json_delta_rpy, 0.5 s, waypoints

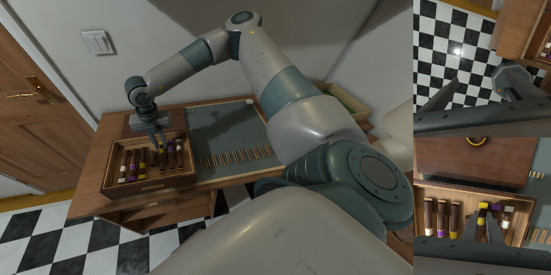R 532 -115 922, 0 0 -100, -42 -91 0, 22. L 483 376 1102, 0 0 -100, 0 -100 0, 128. Base. Head -37 50. Camera 117 -45 1430, 51 -38 -77, -60 -80 0

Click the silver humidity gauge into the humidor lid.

{"right": {"position": {"x": 4.8, "y": -117.6, "z": 50.6}, "rotation": {"roll": 0.0, "pitch": 0.1, "yaw": 0.0}}, "left": {"position": {"x": -0.6, "y": -0.3, "z": 0.1}, "rotation": {"roll": 0.0, "pitch": -0.1, "yaw": 0.0}}, "head": {"pan": 0.1, "tilt": 0.0}}
